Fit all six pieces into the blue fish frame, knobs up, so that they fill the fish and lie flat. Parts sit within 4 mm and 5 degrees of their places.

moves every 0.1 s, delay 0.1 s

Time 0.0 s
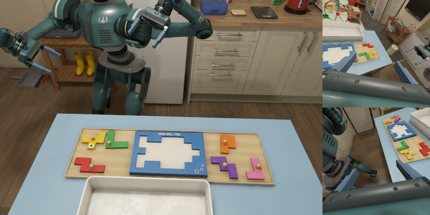C544 R383651473583556500496505400110e312661530 L480618467445550433418483555110e552641540

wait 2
B500502501
B500505502
B500508503
B501511504
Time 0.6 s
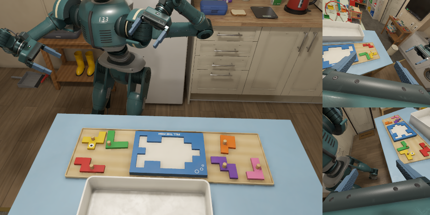C544 R384651473583556500497505400110e313661529 L482618467446550433418483554110e553641540

B501513506
B501515507
B500518507
B500521508
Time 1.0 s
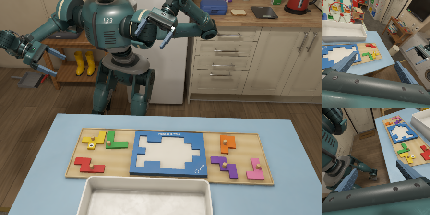C544 R391651469583556502499505400110e318661525 L488618465447550432417483553110e558641540

B501522509
B501524511
B501527511
B501529512
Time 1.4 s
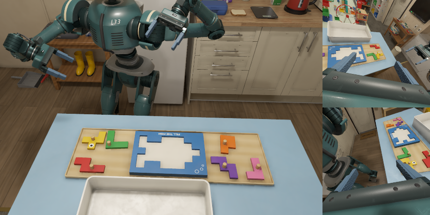C544 R402651464583556504501505400110e327661518 L500618462449550430415484550110e567641539

B501530513
B501532514
B501534514
B501535514
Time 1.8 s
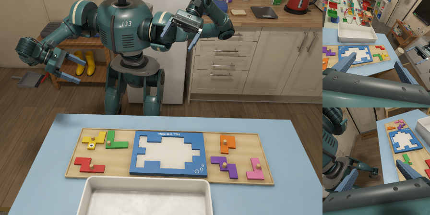C544 R418651457582556507505505400110e340661508 L515618459452550428413483547110e579641539

B501536515
B501537516
B501538516
B501539516
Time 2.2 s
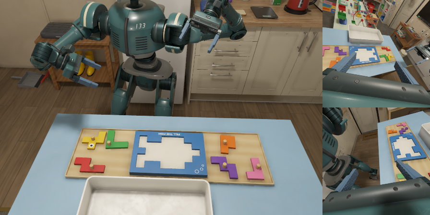C544 R437651450582556511510505401110e357661498 L534618457455550426411483543110e594641539

B501540516
B501541517
B501541518
B501541518
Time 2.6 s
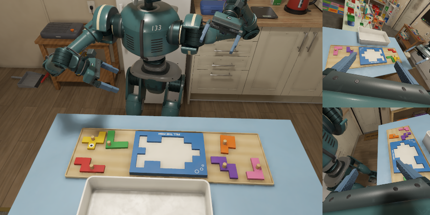C544 R455651444581556514514505401110e375661487 L552618455458550424410483539110e610641539

B501541517
B501541517
B501540517
B501541517
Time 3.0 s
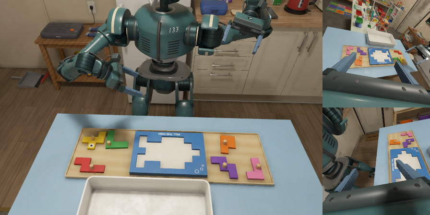C544 R477651438581556519519505402110e395661477 L573618454462550422408483534110e626641541

B501539516
B501538516
B501537515
B501536515
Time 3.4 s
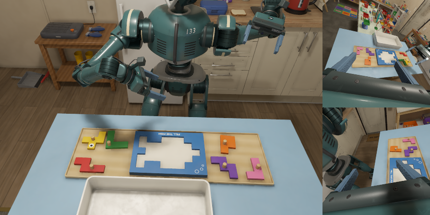C544 R498651433580556523524505403110e414661468 L593618454466550420406483530110e642641544

B501535515
B501533514
B501532513
B501530512
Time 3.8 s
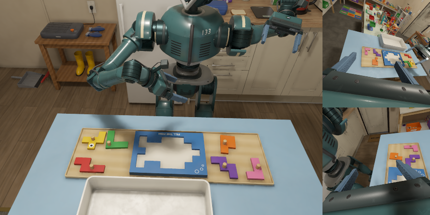C544 R519651430578556526529505404110e432661461 L613618455470550419405483525110e656641547

B501528512
B501526511
B501525510
B501523509
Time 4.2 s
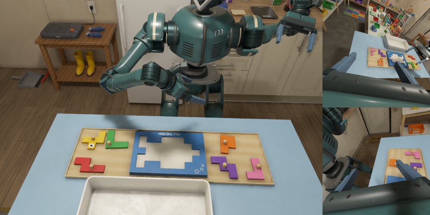C544 R534651428577556529532505405110e446661455 L627618456473550418404483522110e668641550

B501520509
B500518508
B500515506
B500513505
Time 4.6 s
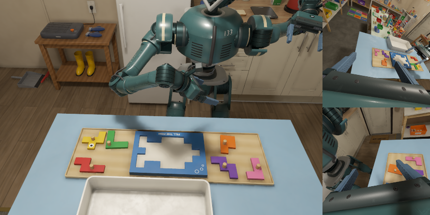C544 R545651426577556531534505406110e457661452 L638618457475550417403483520110e676641552

B501510504
B501508504
B500505503
hold
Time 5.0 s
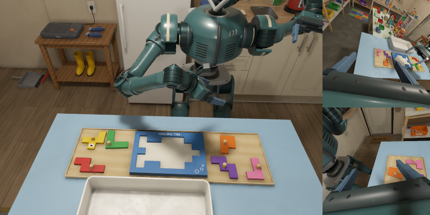C544 R550651426576556532536505407110e463661450 L643618458476550417403483518110e680641553

hold
hold
hold
hold
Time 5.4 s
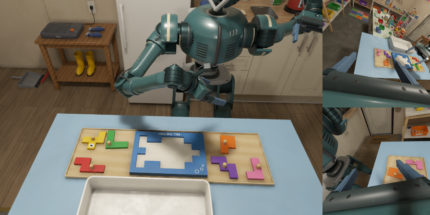C544 R551651426576556532536505407110e463661450 L643618458476550417403483518110e681641553

hold
hold
R505505495499503501460
R511511490499506503460
R521519480498512507460
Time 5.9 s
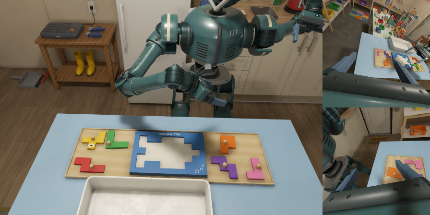C544 R551651425576557531534505406107e463661450 L643618458476550417403483518110e681641553

R530526471497519510460
R536532464497525513460
R539535460497529516460
R540537459499532518463
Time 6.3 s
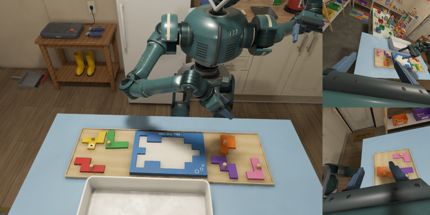C544 R563662414573568510509505401071e469660446 L643618458476550417403483518110e681641553

R539537460501533517500
R536538462503532517500
R534541464504532516500
R528541470505529514500
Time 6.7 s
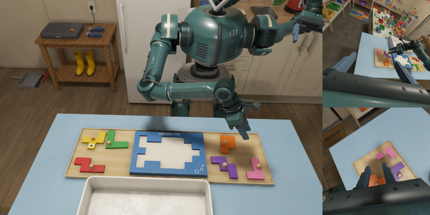C544 R582680396546586481458503409034e488654437 L643618458476550417403484518110e681641553

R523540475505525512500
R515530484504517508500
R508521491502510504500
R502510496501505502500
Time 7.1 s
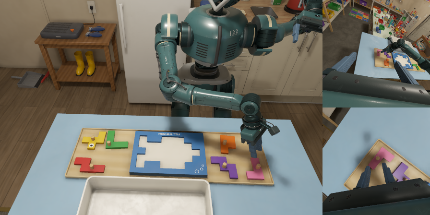C544 R590694388527593476433500426034e510653435 L643618458476550417403483518110e681641553

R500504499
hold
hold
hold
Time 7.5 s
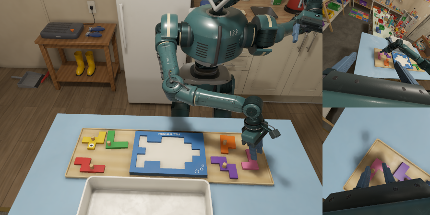C544 R591697387524594476430500429034e512653436 L643618458476550417403483518110e681641553

hold
R501499504500494500500
R501498509500487500500
R501499514500479500500
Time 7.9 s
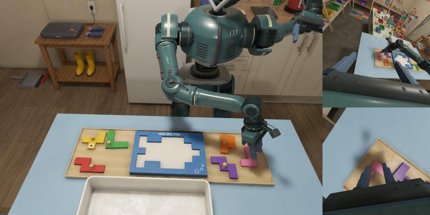C544 R591696387525594477432500426034e512653436 L643618458476550417403483518110e681641553

R501503517501474501500
R501511515501477501500
R501518512500483500500
R500522506500491500500
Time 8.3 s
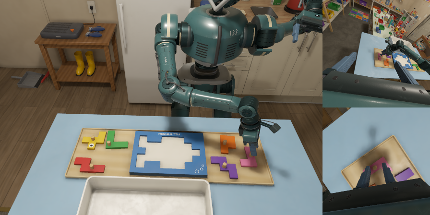C544 R591699394531594487462500407034e509654436 L643618458476550417403483518110e681641553

R500520502
R500516500
R500509500500500500466
R500504500
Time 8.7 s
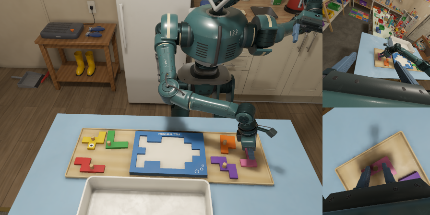C544 R591706395532594489467500406034e508658437 L643618458476550417403483518110e681641553

hold
hold
hold
hold
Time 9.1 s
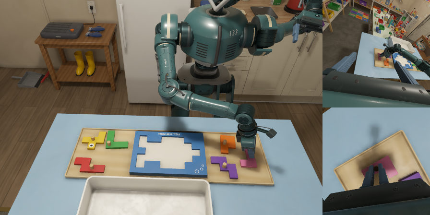C544 R591707395532594489467500405014e508659437 L643618458476550417403483518110e681641553

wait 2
R500490500e500499500
R499480500500501500500
R493469501500503500500
R483464502500507500500
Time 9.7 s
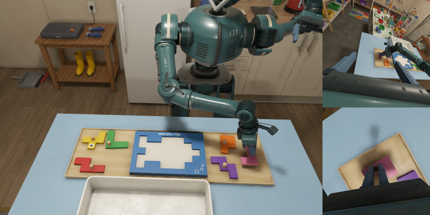C544 R591702395532594489466500406013e508658437 L643618458476550417403483518110e681641553

R465469504500515500500
R449479507501522500500
R439490508501527499500
R435498508501528499500
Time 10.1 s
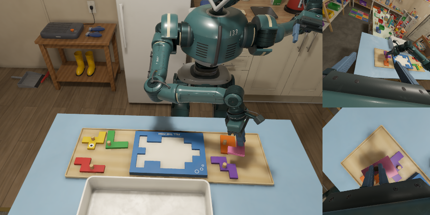C544 R574690397528594481444500417013e495654436 L643618458476550417403483518110e681641554

R434501508501528500500
R433501509501529500500
R433501509501529500500
R432502509501530500500
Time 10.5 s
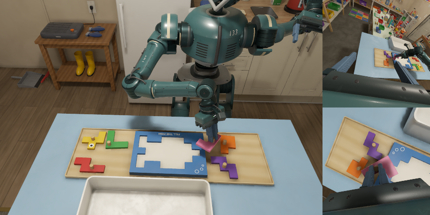C544 R546689401518594471415500447013e472656443 L643618458476550417403483518110e681641554

R431502509501530500500
R432502510501529500500
R433501510501528500500
R433501510500529500500
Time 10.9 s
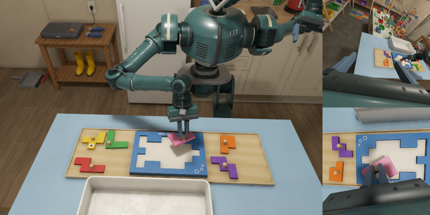C544 R517690405504594467401500488013e453656456 L643618458476550417403483518110e681641554

R435503509500528500500
R441505509501526500500
R456509507501519500500
R474511504500511500500
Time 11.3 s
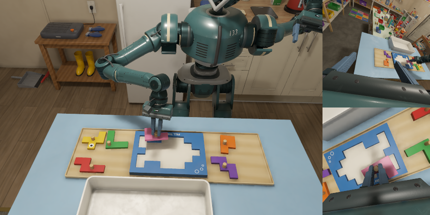C544 R491691409491594468404500527013e440653471 L643618458476550417403483518110e681641554

R488508501500505501500
R497503500
hold
hold
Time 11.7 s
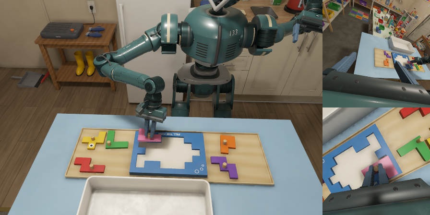C544 R486694409488594469406499533013e437653475 L643618458476550417403483518110e681641554

R500502498501501500500
R501506496
R501512497
R500517499500500501500
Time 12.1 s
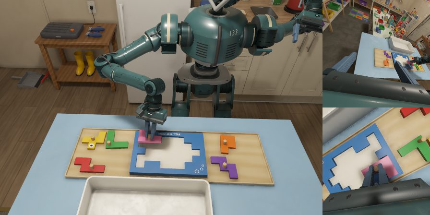C544 R487696408488595470406499534013e438653474 L643618458476550417403483518110e681641554

R499516500
R500513500
R501509500
R501507500
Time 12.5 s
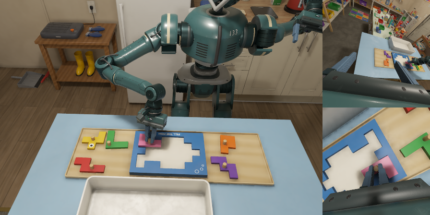C544 R486702408487594470406498534013e438656475 L643618458476550417403483518110e681641554

R500505500
R500504500
R500503500
hold
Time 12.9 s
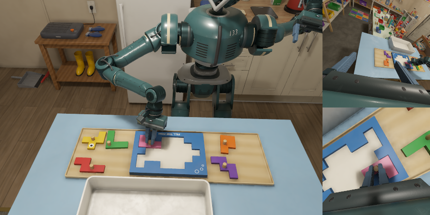C544 R487704408487594470406498534013e439656475 L643618458476550417403483518110e681641554

hold
R500502500501500499510
R500502500501500499509
R500501500500500500500
hold
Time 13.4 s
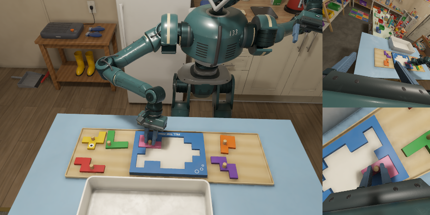C544 R487704408488595470406499534022e439657475 L643618458476550417403483518110e680641554

hold
hold
R500489500
R501479500500499500500
R511476501500493500500
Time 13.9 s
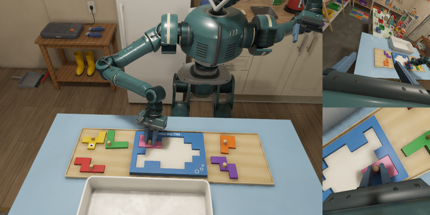C544 R487703408487595470406498534022e439656475 L643618458476550417403483518110e681641554

R525480502500486500512
R541486502500476500500
R554492503500468500500
R561497505500465500500
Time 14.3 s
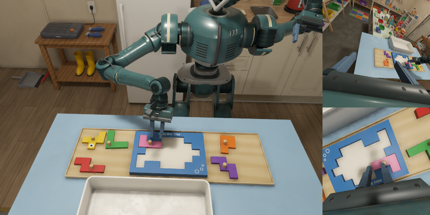C544 R494695409492595468402499521027e441655470 L643618458476550417403483518110e681641554

R561499505500465500500
R560500505500464500500
R560500506500464500500
R561501506500464500500
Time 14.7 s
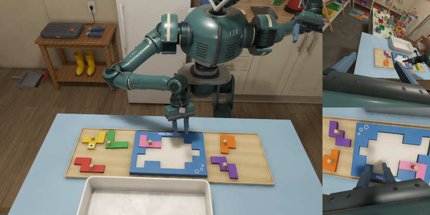C544 R519693410509595469405499469034e451658459 L643618458476550417403483518110e681641554

R559503506500465500500
R557506506500467500500
R551508506500470500500
R538508504500477500500
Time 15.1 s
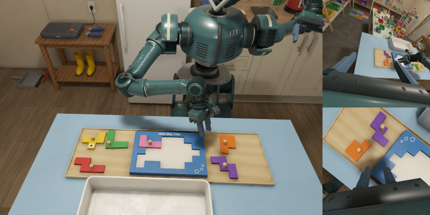C544 R548695413525595480438499422034e466660448 L643618458476550417403483518110e681641554

R524506503500485500500
R511504502500493500500
hold
hold
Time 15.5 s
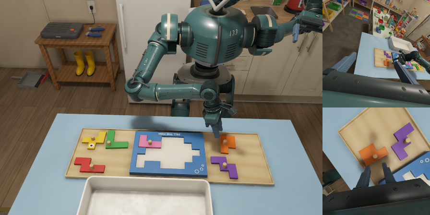C544 R559697415529595487459500409034e474661444 L643618458476550417403483518110e681641554

hold
hold
R507508496
R515516492500500499500
R517519491
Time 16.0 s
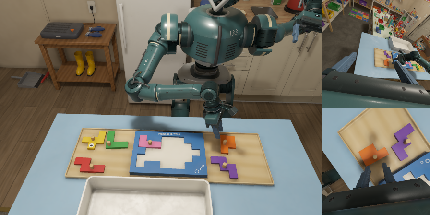C544 R560699414529595487459500409034e475662444 L643618458476550417403483518110e681641554

R514518493
R510515495
R505510497500500500500
R502505499
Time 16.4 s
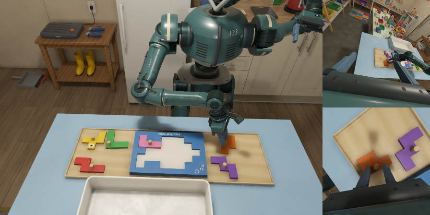C544 R566706411530595487459500409034e481665443 L643618458476550417403483518110e681641554

hold
hold
R500500500500500500466
hold
hold
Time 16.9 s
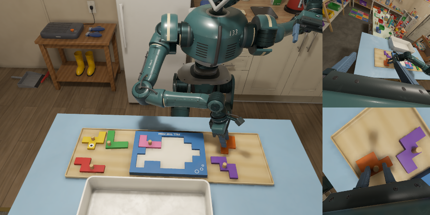C544 R567708411530595487459500409034e481666443 L643618458476550417403483518110e681641554

hold
hold
hold
hold
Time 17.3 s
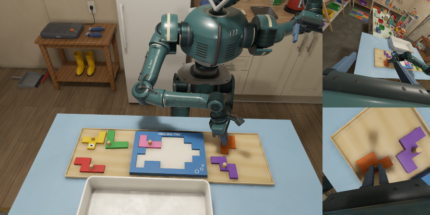C544 R567708411530595487459500409013e481666443 L643618458476550417403483518110e681641554

hold
R500490500
R499479500500501500500
R493469498500505500500
R484466495500510500500
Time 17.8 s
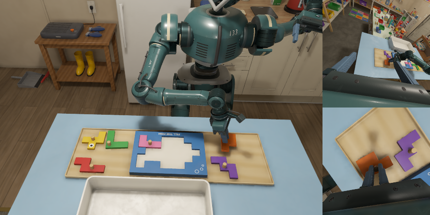C544 R567702411529595487458500409013e481664442 L643618458476550417403483518110e681641554

R469470490500520500500
R455479486501529499500
R446490483501535499500
R444497483500536500500
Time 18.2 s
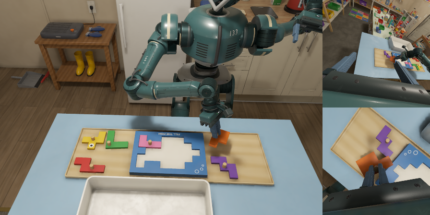C544 R552691406524595478430501428013e473658443 L643618458476550417403483518110e681641554

R444500482500536500500
R443500483500537500500
R443500483500537500500
R444501484500536500500
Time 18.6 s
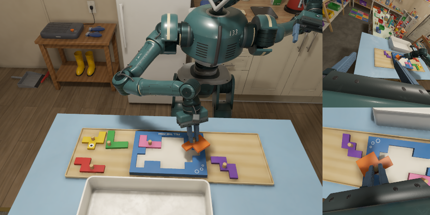C544 R527690399509595469403501475013e461658450 L643618458476550417403483518110e681641554

R446502485500534500500
R451505487500531500500
R464508490500523500500
R478511494500515500500
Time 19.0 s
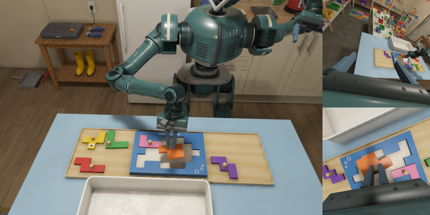C544 R506692393493595469403501523013e454657456 L643618458476550417403483518110e681641554

R490507497
R497503499500502500500
hold
hold
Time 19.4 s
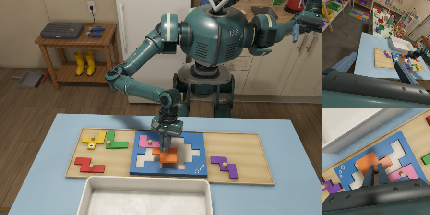C544 R501694392490595469405500532013e453658457 L643618458476550417403483518110e681641554

R501504500
R502508500501500501500
R502513501
R501515501
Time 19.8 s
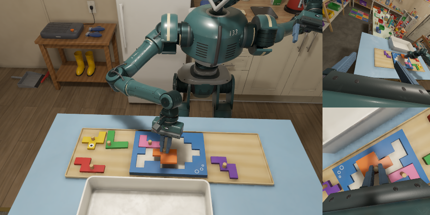C544 R502697392489595470405499532013e453659457 L643618458476550417403483518110e681641554

R500515500
R500512500
R500509500
R500507500
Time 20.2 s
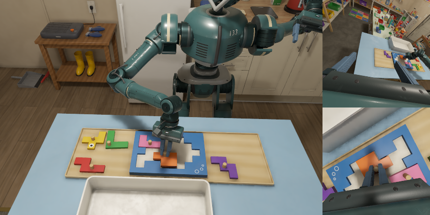C544 R502703392489595470405499532013e454661458 L643618458476550417403483518110e681641554

R499506499
R499505499
hold
hold
